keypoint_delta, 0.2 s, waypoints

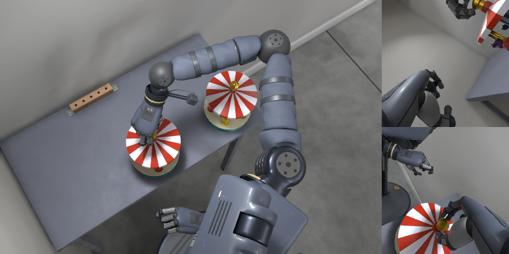R -68 1191 423, 0 100 0, -43 0 -90, 33, tips 15 22 124, 24 70 125, 6 71 125, -10 41 66, -21 39 59. L -35 1286 171, -79 60 -15, 62 75 -24, 25, tips 16 -19 107, 17 -75 107, 6 -43 74, -10 -40 66, -21 -39 59. Base. Camera 2216, 4 94 35, 100 -4 0

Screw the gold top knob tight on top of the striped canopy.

R500500498481500499518500503t500503500i500495500m500495500r500500500l500500500 L500500500497497501502504499t500499500i500500500m500500499r500500500l500500500 B500500500
